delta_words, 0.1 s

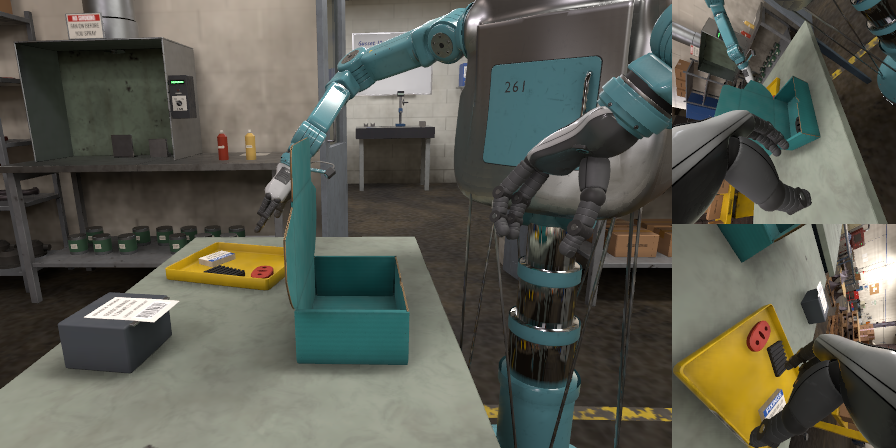R -169 261 1081, -40 88 26, -34 12 -93, 60, tips 15 -4 124, 15 98 126, 6 44 74. L 216 136 476, -34 93 -17, 45 0 -89, 60, tips 15 -10 125, 21 -84 125, 4 -85 125. Base. Camera 370, 0 25 97, 100 2 0

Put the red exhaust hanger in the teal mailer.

R right 9 down 7 near 27 tipnear 1 ccw 5 tipright 1 open 1t500499500m500500500 L right 0 open 1t500500500i500500500 B500500500
